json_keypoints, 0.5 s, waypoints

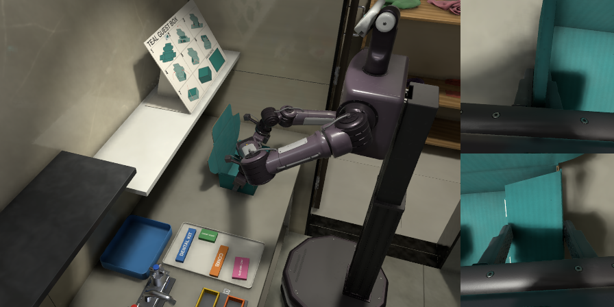R 497 -99 75, 37 4 -93, 3 -100 -4, 66. L 494 103 20, 36 1 -93, 3 -100 0, 10. Base. Camera 52 1225 1276, 29 -69 -66, -93 -37 -2
{"right": {"points": [451.7, -104.3, 185.8, 495.4, -55.7, 76.2, 497.7, -142.1, 73.0]}, "left": {"points": [451.3, 102.0, 132.4, 494.4, 88.1, 20.3, 493.6, 117.8, 20.2]}, "base": [0.0, 0.0, 0.000]}

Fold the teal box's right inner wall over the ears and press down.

{"right": {"points": [451.4, -122.1, 154.0, 495.8, -79.1, 42.4, 496.2, -165.6, 42.7]}, "left": {"points": [449.2, 101.7, 123.8, 494.1, 88.4, 12.4, 493.3, 117.3, 12.4]}}
